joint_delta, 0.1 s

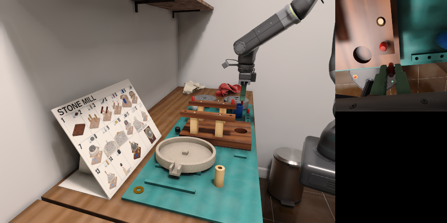R joints 5 22 103 0 55 -18, 436 -97 971, 0 -1 -100, 25 -97 1, 13. Torso joints 446. Camera 206 862 1258, 52 -78 -35, -84 -55 -2

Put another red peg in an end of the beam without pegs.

R422477505506519573487
